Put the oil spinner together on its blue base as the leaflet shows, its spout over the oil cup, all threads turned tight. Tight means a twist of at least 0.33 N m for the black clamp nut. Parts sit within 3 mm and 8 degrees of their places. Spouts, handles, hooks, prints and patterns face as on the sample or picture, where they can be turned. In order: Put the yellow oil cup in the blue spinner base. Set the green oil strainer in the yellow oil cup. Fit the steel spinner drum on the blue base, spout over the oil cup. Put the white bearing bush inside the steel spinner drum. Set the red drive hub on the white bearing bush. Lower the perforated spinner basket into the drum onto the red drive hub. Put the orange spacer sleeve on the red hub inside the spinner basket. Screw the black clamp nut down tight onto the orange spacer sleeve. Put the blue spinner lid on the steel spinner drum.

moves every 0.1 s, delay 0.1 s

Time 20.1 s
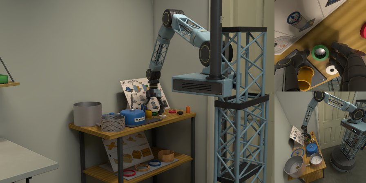C509 R528643880500600500600500508062t500456676i530541678m500542678r470541678e559478820

Rt500512500i500488500m500488500r500488500
Rt500503500i500488500m500497500r500488500
Rt500498500i500488499m500500499r500488500
Ri500488500r500488500
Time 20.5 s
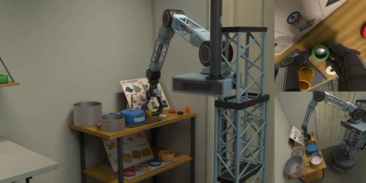C509 R528643880500600500600500508055t500460676i530527678m500539679r470527678e559478820

Ri500488500r500488500
Rt500502500i500501500r500501500
R500497500t500510498i500501499m500496500r500501499
R500493500500501500500t500518496i500499498m500493499r500499498
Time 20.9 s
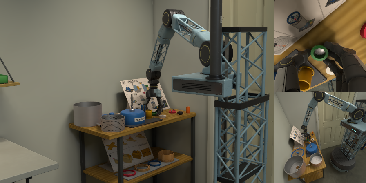C509 R528642880500600500600500508056t500459676i530523678m500538678r470523678e559478820

R500485499500502500500t500520495i500493497m500491498r500493497
R499479497500503500500t500517496i500491497m500489498r500491497
R497472493500506500500i500490497m500488498r500490497
R495468488500509500500t500516496i500491497e499473484
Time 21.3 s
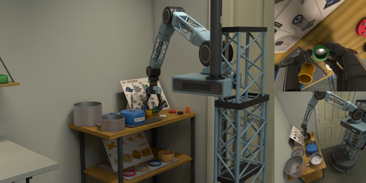C509 R527634879500600500600500503052t500463675i530523678m500538678r470523678e559471816

R493464481500513499500m500488498e495469478
R492464476500517499500e490467473
R488467469499519499500
R485473463499520499500
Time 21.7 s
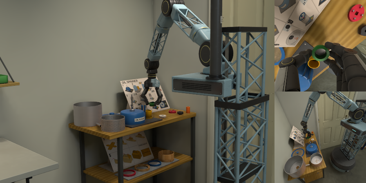C509 R523620869501600500598499481052t500463675i530522678m500538678r470523678e555458806

R484489461499517499500
R485505464499513499500
R490516476499508500500
R496519490
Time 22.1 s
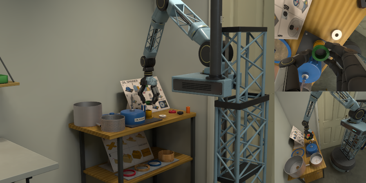C509 R517620855502600499592498462052t500463675i530522678m500538678r470523678e547454797

R500514497500501500500
R500507499
hold
R500501500
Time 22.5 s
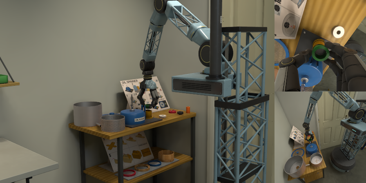C509 R517623854502600499592498461052t500463675i530522678m500538678r470523678e546456798

hold
hold
hold
hold
R499501500
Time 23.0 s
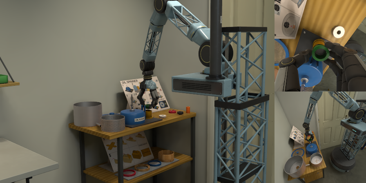C509 R517624855502600499592498461052t500463675i530522678m500538678r470523678e545456799

R498503499
R496506498
R495507498
R496505499
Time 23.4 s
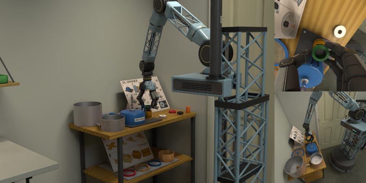C509 R516626854502600499592498461052t500463675i530522678m500538678r470523678e544458799

R498502500
R500501500
hold
hold
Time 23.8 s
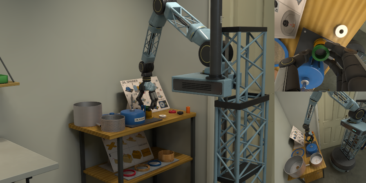C509 R516627854502600499592498461052t500463675i530522678m500538678r470523678e544459799

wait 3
R500501499
R500503499500500501500
hold
R500503500
R500503500
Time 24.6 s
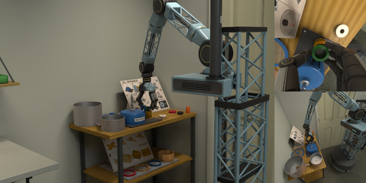C509 R515628854501600499592499461052t500463675i530522678m500538678r470523678e544459800

R500503500
R501502500
R501503500
R500504500
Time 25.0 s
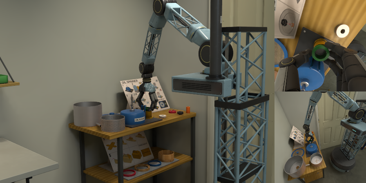C509 R516629854501600499592499461052t500463675i530522678m500538678r470523678e544460800

R500506500
R500505500
R500504500
R500503501
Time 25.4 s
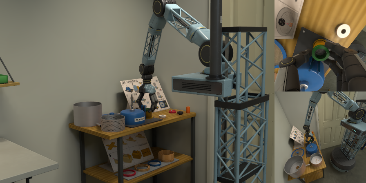C509 R516631854501600499592499461052t500463675i530522678m500538678r470523678e543462801

R500503500
R500500500
hold
hold
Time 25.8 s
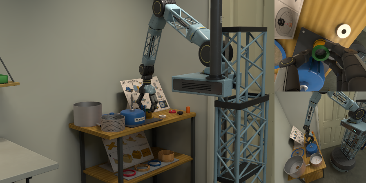C509 R515631854501600499592499461052t500463675i530522678m500538678r470523678e543462801

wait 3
R500499500t500514497i500493498m500489498r500492498
Rt500506499i500497499m500496499r500497499
Rt500499500i500501500m500501500r500501500
hold
Ri500501500m500501500r500501500
Rt500499500i500501500m500501500r500501500
Rt500498500i500502500m500502500r500502500
Rt500494500i500508500m500506500r500508500
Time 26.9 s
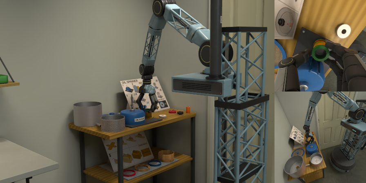C509 R515631854501600499592499461056t500460676i530524678m500540678r470525678e543462801

Rt500489500i500517500m500509500r500517500
Rt500491500i500518500r500517500
Rt500495500m500504500
R500499500t500500501m500500501
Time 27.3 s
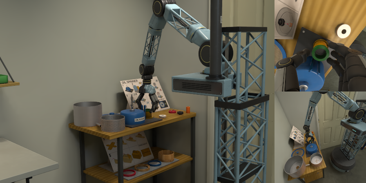C509 R515631854501600499592499461073t500452676i530540678m500548678r470540678e543462801

R500496500t500502500i500502500m500498500
R500491500t500503500m500497500
R500482500m500497500
R500474500m500497500
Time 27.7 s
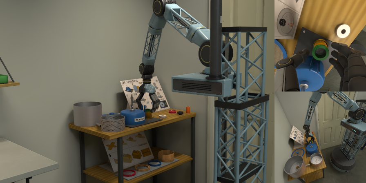C509 R515629854501600499592499461070t500453676i530543678m500546678r470543678e544459800

R500468499
R500466499
R500472499
R500480500
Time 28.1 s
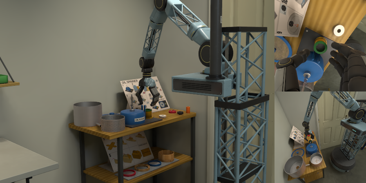C509 R515616854501600500592499461067t500454676i530543678m500544678r470543678e547450794

R500489500
R500495500
R500498500
hold
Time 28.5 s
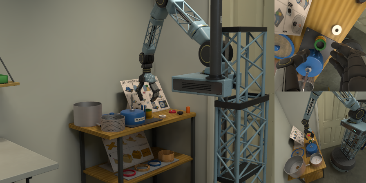C509 R515612853501600499592499461067t500454676i530543678m500544678r470543678e547448792

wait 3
Rt500496501i500504501m500503501r500504501
Rt500477502i500523501m500522501r500523501
Rt500451496i500542497m500541497r500541497
Rt500436484i500563485m500562485r500562485
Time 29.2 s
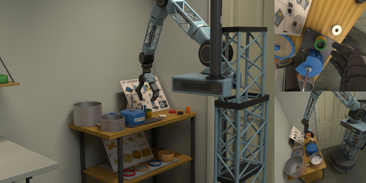C509 R515611854501600499592499461087t500444678i530555680m500555680r470555680e547448792

Rt500444478i500548485m500548485r500548485
Ri500533486m500533486r500533486
Ri500517490m500518490r500518490
Ri500510494
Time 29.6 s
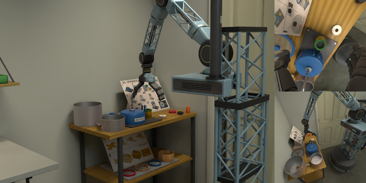C509 R515611854501600499592499461152t500385660i530611665m500611665r470611665e547448792

hold
hold
R500495500t500501500i500499500m500499500r500499500
R499489500t500501501
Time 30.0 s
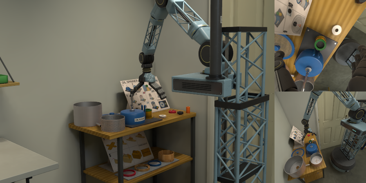C509 R515611854501600499592499461152t500380656i530618660m500618660r470618660e547448792

R493480498i500499501e504489491
R484474495500499500500e501488487
R468471492500497500500e494489482
R455472488500496500500e486493481
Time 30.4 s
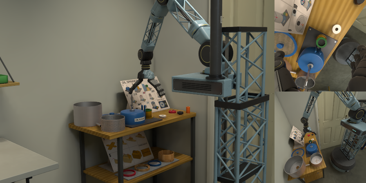C509 R511603853501600500592499462152t500381657i530617661m500616661r470615662e547443787

R445478485500494500500e480499483
R441484485500492500500e478504485
R439489484500491500500e476509488
R438492483500491500500e476512490
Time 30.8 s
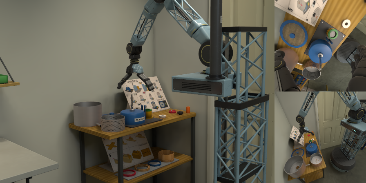C509 R489594847501600500596499471152t500382657i530617661m500616661r470615662e538444780

R438494483500490501500
R439495484500490501500
R439497485500490501500
R438498484500489501500
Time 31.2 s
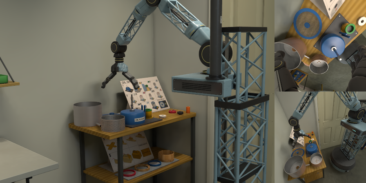C509 R463592840501600500599499484152t500382657i530617661m500616661r470615662e528451777

R438501483500490501500
R438502484501491501500
R438506484501492501500e472532497
R439510484500492501500
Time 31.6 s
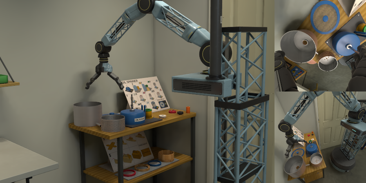C509 R437592834501600500600499498152t500382657i530617661m500616661r470615662e515463775

R446519486500494501500
R454525489500496501500
R471527493
R486523497
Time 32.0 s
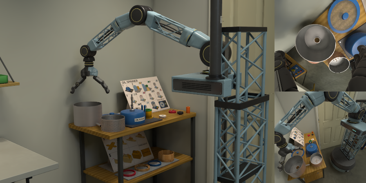C509 R416600828501600500600499506152t500382657i530617661m500616661r470615662e504481775

R497515500
R500507500
R501503500
R501502500
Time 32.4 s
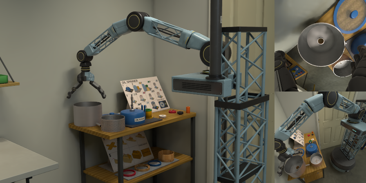C509 R414606828501600500600499506152t500382657i530617661m500616661r470615662e503484775

hold
hold
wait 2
R501501500
R501504500
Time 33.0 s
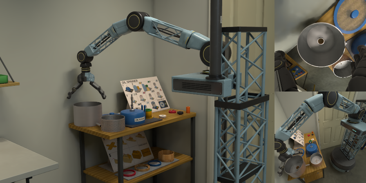C509 R414606828500600500600500506152t500382657i530617661m500616661r470615662e503483775

R502509501
R502513501
R502517500
R501519500
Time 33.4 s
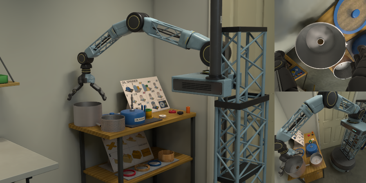C509 R415610828500600500600500506152t500382657i530617661m500616661r470615662e503486776

R501518500
R501516500
R500510500
R500505500
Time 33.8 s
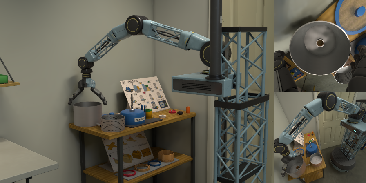C509 R416618828500600500600500506152t500382657i530617661m500616661r470615662e501490776

hold
hold
hold
R500500500
hold
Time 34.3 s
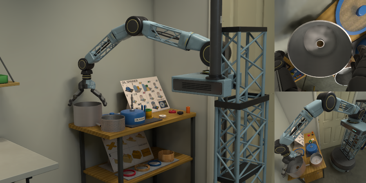C509 R415618828500600500600500506152t500382657i530617661m500616661r470615662e501490776

hold
R500500500t500504503i500497501m500496502r500496502
Rt500507506i500493503m500492505r500492505
R500501500t500511509i500491506m500489507r500490507
Rt500511509i500490507m500488508r500488508
Rt500511509i500489508m500489508r500488508
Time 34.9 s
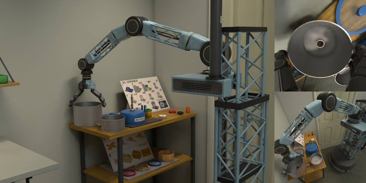C509 R415619828500600500600500506152t500390664i530609666m500606668r470606668e501490776

Rt500511508i500488508m500500501r500489508
Rt500498498i500488508m500502498r500498502
Rt500505503i500500501m500496502r500500499
Rt500515508i500496502m500489506r500493503
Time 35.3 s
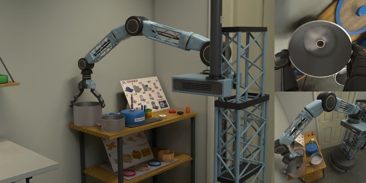C509 R415618828501600500600499506152t500391665i530602672m500607668r470602671e501490776

Rt500527513i500490503m500485508r500488505
Rt500536515i500484506m500481509r500483507
R500501499
R501499499
R501497499r500484507
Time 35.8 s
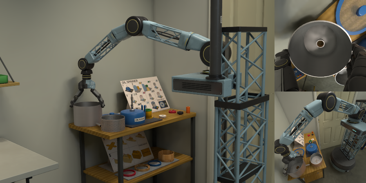C509 R415618828500600500600500506152t500394667i530601672m500605669r470600672e501490776

R500491500
R500483500
R500474501
R501467500
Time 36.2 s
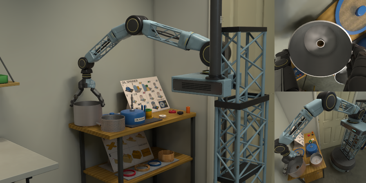C509 R415613828500600500600500506152t500394668i530601672m500605669r470601672e502486775

R501463500e508479498
R501458499500499500500e509477498
R504454499500497500500e512473497
R508451498500495500500
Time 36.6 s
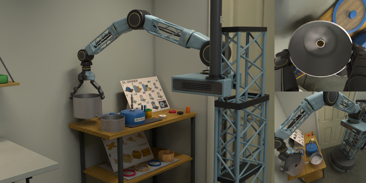C509 R416600828500600500600500507152t500394668i530601672m500605669r470601672e506477774

R516450497500490500500
R524453496500484499500
R532460497500480499500
R536467497500477499500
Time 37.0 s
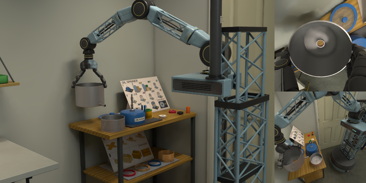C509 R423581827500600501597500524152t500394668i530601672m500605669r470601672e516460772

R539472498500475499500t500533513r500482507
R538474499500473499500
R538476500499473499500e535471507
R537477500499473499500
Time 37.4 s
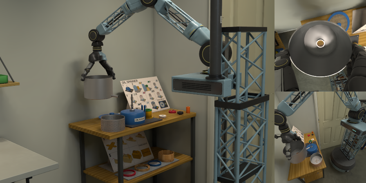C509 R438570826500600501581500558152t500394668i530601672m500605669r470600672e530446772

R537478501500473499500
R537479501500472499500
R538480501500472499500
R539481502499473499500
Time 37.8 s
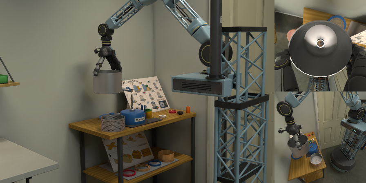C509 R453562826500600501551500586152t500394668i530601672m500605669r470600672e544436773

R541482502499474499500
R543485501500475499500
R546490501500476499500
R548497502500478499500e535485500
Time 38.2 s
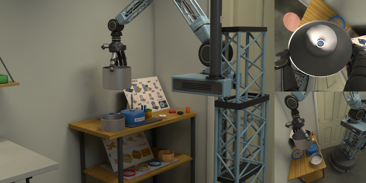C509 R470556827500600501516499599152t500394668i530601672m500605669r470600672e558427772

R546508503499482499500
R540518503499487500500
R525522502500493500500
R512519501500497500500
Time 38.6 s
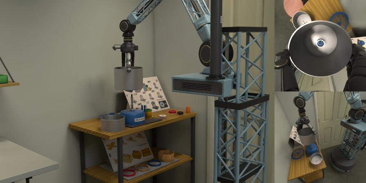C509 R488561828499600500491500600152t500394668i530601672m500605669r470600672e567425773

R503512500
R501506500
hold
Rt500532513r500481508
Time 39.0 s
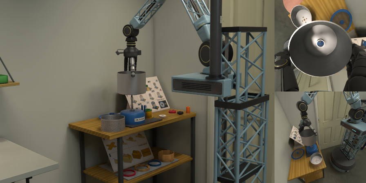C509 R489566828500600500490500599152t500394668i530601672m500605669r470600672e566426775

hold
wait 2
R500501499
R500505499
R501511499
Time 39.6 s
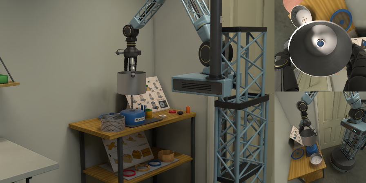C509 R489567828500600500490500599152t500394668i530601672m500605669r470600672e566426775

R501515500500499500500
R500522500
R500528500
R500533499
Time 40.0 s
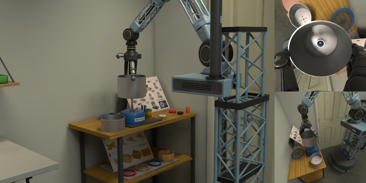C509 R489575828500600500489500599152t500394668i530601672m500605669r470600672e562430779

R500533500
R501528500
R500521500
R500510499
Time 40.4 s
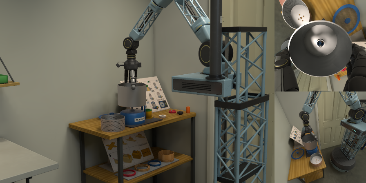C509 R489588828500600499489501599152t500394668i530601672m500605669r470600672e558435784

R500504499
hold
hold
Rt500531513r500480508
